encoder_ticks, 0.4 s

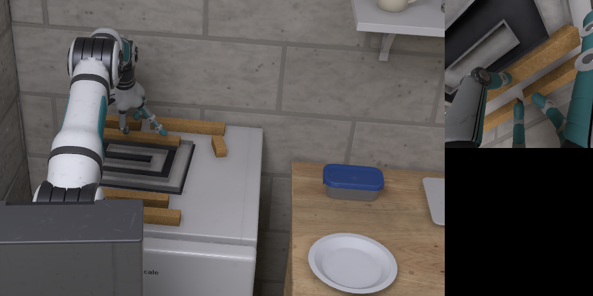R joints 5 63 56 -1 46 6, 828 -73 919, 26 -4 -97, 95 -18 26, 43, tips 0 -30 147, 112 -36 130, 17 24 146, -17 24 146, -107 -35 134. Torso joints 731. Base. Camera -958 -148 2016, 83 -9 -55, -8 -100 5
2108,2761,2690,2038,2569,2116,43,0,-30,147,112,-36,130,17,24,146,-17,24,146,-107,-35,134,731,0,0,2048

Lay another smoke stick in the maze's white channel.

2094,2682,2844,2039,2355,2122,44,0,-30,147,112,-36,129,17,24,146,-17,24,146,-110,-36,132,731,0,0,2048
